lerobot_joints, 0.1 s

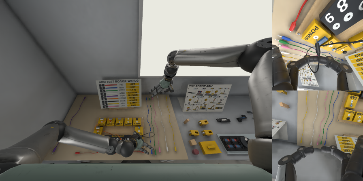R joints 107 28 -126 86 -63 16 42, 596 -214 287, 0 0 -100, -25 97 0, 16, tips 0 -18 129, 23 103 129, 0 16 130, -23 103 129. L joints 41 31 -111 117 9 -63 -38, 314 -37 91, 42 -37 -83, 77 62 11, 0, tips 0 8 128, 23 -103 129, 0 -4 130, -23 -103 129. Torso joints 880. Base. Head 0 49. Camera 133 -1 844, 66 0 -75, 0 -100 0
{"right_j1.pos": 106.5, "right_j2.pos": 27.9, "right_j3.pos": -125.5, "right_j4.pos": 85.6, "right_j5.pos": -63.3, "right_j6.pos": 16.4, "right_j7.pos": 42.4, "right_grip.pos": 13, "right_thumb_x.pos": 0.0, "right_thumb_y.pos": -18.1, "right_thumb_z.pos": 129.1, "right_index_x.pos": 23.0, "right_index_y.pos": 103.1, "right_index_z.pos": 128.8, "right_middle_x.pos": 0.0, "right_middle_y.pos": 16.0, "right_middle_z.pos": 130.2, "right_ring_x.pos": -23.0, "right_ring_y.pos": 103.1, "right_ring_z.pos": 128.8, "left_j1.pos": 40.6, "left_j2.pos": 30.9, "left_j3.pos": -111.0, "left_j4.pos": 117.1, "left_j5.pos": 9.1, "left_j6.pos": -62.8, "left_j7.pos": -38.4, "left_grip.pos": 0, "left_thumb_x.pos": 0.0, "left_thumb_y.pos": 7.9, "left_thumb_z.pos": 128.0, "left_index_x.pos": 23.0, "left_index_y.pos": -102.9, "left_index_z.pos": 128.8, "left_middle_x.pos": 0.0, "left_middle_y.pos": -3.5, "left_middle_z.pos": 129.8, "left_ring_x.pos": -23.0, "left_ring_y.pos": -102.8, "left_ring_z.pos": 129.0, "t1.pos": 879.8, "forward.pos": 0.0, "left.pos": 0.0, "turn_left.pos": 0.0, "pan.pos": 0.1, "tilt.pos": 48.8}

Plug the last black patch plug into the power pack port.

{"right_j1.pos": 106.5, "right_j2.pos": 27.9, "right_j3.pos": -125.5, "right_j4.pos": 85.5, "right_j5.pos": -63.3, "right_j6.pos": 16.4, "right_j7.pos": 42.5, "right_grip.pos": 13, "right_thumb_x.pos": 0.0, "right_thumb_y.pos": -17.8, "right_thumb_z.pos": 128.9, "right_index_x.pos": 23.0, "right_index_y.pos": 103.2, "right_index_z.pos": 129.0, "right_middle_x.pos": 0.0, "right_middle_y.pos": 16.1, "right_middle_z.pos": 130.2, "right_ring_x.pos": -23.0, "right_ring_y.pos": 103.2, "right_ring_z.pos": 129.0, "left_j1.pos": 38.6, "left_j2.pos": 29.3, "left_j3.pos": -108.6, "left_j4.pos": 116.2, "left_j5.pos": 8.1, "left_j6.pos": -67.4, "left_j7.pos": -36.2, "left_grip.pos": 0, "left_thumb_x.pos": 0.0, "left_thumb_y.pos": -6.1, "left_thumb_z.pos": 118.0, "left_index_x.pos": 23.0, "left_index_y.pos": -106.0, "left_index_z.pos": 125.6, "left_middle_x.pos": 0.0, "left_middle_y.pos": 19.9, "left_middle_z.pos": 111.3, "left_ring_x.pos": -23.0, "left_ring_y.pos": -105.8, "left_ring_z.pos": 125.7, "t1.pos": 879.9, "forward.pos": 0.1, "left.pos": 0.0, "turn_left.pos": 0.0, "pan.pos": 0.2, "tilt.pos": 48.8}
